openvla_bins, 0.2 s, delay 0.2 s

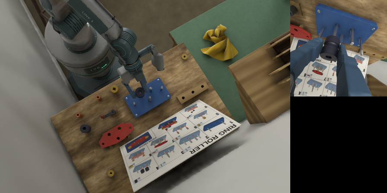R -7 -29 933, 26 59 76, 86 -50 9, 36. Camera 1033, 0 -18 -98

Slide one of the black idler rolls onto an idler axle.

128 129 132 128 128 128 65
